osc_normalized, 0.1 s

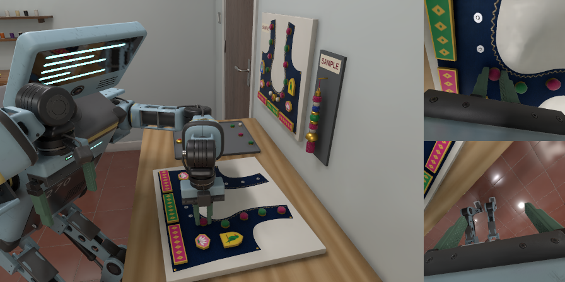R 357 -213 218, 0 0 -100, 0 -100 0, 110. L 546 26 36, 0 0 -100, 87 49 0, 22. Base. Camera 811 -576 590, -33 84 -43, 93 36 -1

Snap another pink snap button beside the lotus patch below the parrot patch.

[0.000, 0.000, 0.000, 0.000, 0.000, 0.000, -1.00, -0.001, 0.001, 0.006, 0.000, 0.000, 0.000, 1.00, 0.000, 0.000, 0.000]
